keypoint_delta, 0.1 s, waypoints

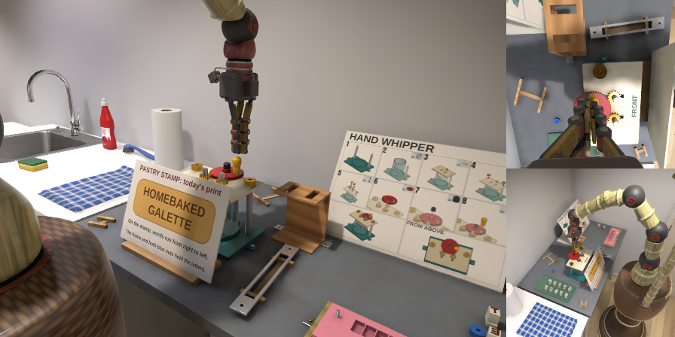R -32 214 786, 0 100 -1, -57 -1 -82, 0. Base. Camera 448, 1 33 95, 100 -3 0

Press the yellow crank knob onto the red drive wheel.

R500506500502500504498500496
